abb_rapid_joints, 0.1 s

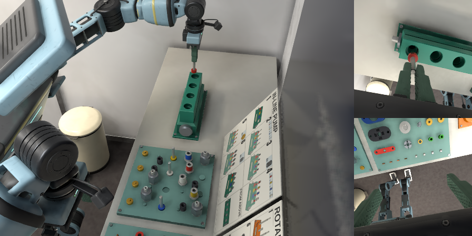R joints 151 52 -87 103 -61 114 -123, 423 -280 378, 0 0 -100, 0 -100 0, 110. L joints 136 63 -105 62 97 -95 -1, 542 570 198, 1 0 -100, 0 -100 0, 9. Torso joints 404. Base. Camera 675 -589 982, -13 71 -69, 99 17 -1
T_ROB_R: MoveAbsJ [150.9,52.3,-86.8,102.8,-61.4,113.7,-122.7], vmax, fine, tool0;
T_ROB_R: g_MoveTo 110.0;
T_ROB_L: MoveAbsJ [136.1,62.8,-105.3,62.5,97.1,-94.9,-1.0], vmax, fine, tool0;
T_ROB_L: g_MoveTo 8.6;
Set_torso [403.8];
Set_base [0.0,0.0,0.0];

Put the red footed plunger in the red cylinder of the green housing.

T_ROB_L: MoveAbsJ [135.4,62.7,-105.3,62.3,97.1,-94.2,-1.1], vmax, fine, tool0;
T_ROB_L: g_MoveTo 0.0;
Set_base [0.0,0.1,0.0];
